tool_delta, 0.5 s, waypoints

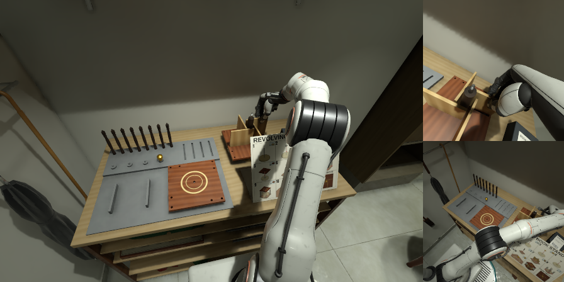R 266 566 797, -15 99 0, -18 -2 98, 1, tips 19 56 177, 35 78 177, 6 79 178, -14 61 80, -31 59 72. Base. Camera 1568, 0 67 74, 100 0 0

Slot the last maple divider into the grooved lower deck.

R497512484504493500499t501540482i494478490m501480489r500500500l501500501 B500500500
